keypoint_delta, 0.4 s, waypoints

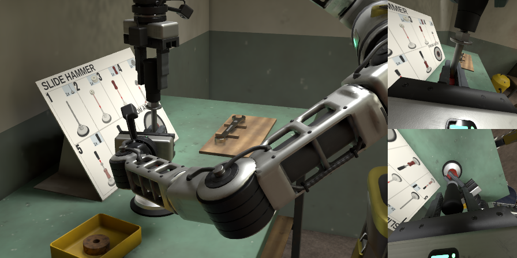R -87 263 1016, 0 100 -1, 75 0 -66, 47. L -83 380 1034, 16 2 99, 99 0 -16, 12. Base. Camera 546, 0 34 94, 100 1 0

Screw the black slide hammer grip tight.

R499499501485500470515501529 L500510500489503501511503497
